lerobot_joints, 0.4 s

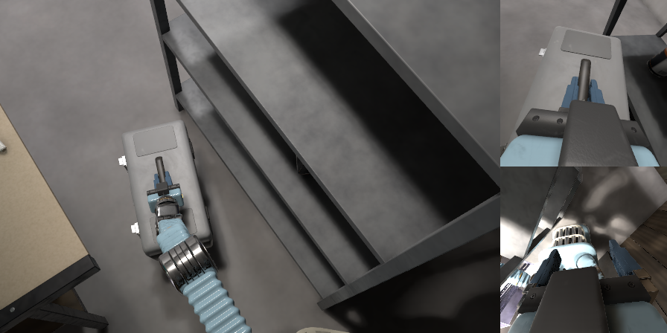R joints -13 12 15 61 -23 115 20, 425 -201 943, 0 0 -100, 0 -100 0, 94. L joints 40 68 -13 74 -27 -34 10, 607 624 298, 76 35 -55, 42 -91 1, 22. Torso joints 242. Camera 163 321 1743, 34 3 -94, 17 -98 3
{"right_j1.pos": -13.4, "right_j2.pos": 12.0, "right_j3.pos": 15.1, "right_j4.pos": 61.2, "right_j5.pos": -22.9, "right_j6.pos": 115.1, "right_j7.pos": 20.0, "right_grip.pos": 100, "left_j1.pos": 40.1, "left_j2.pos": 67.8, "left_j3.pos": -12.5, "left_j4.pos": 74.5, "left_j5.pos": -27.0, "left_j6.pos": -33.6, "left_j7.pos": 10.2, "left_grip.pos": 23, "t1.pos": 242.2}

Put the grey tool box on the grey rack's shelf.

{"right_j1.pos": -13.3, "right_j2.pos": 11.8, "right_j3.pos": 15.0, "right_j4.pos": 61.5, "right_j5.pos": -22.8, "right_j6.pos": 115.0, "right_j7.pos": 20.0, "right_grip.pos": 100, "left_j1.pos": 39.5, "left_j2.pos": 64.8, "left_j3.pos": -12.8, "left_j4.pos": 78.2, "left_j5.pos": -26.5, "left_j6.pos": -34.9, "left_j7.pos": 9.5, "left_grip.pos": 0, "t1.pos": 242.9}
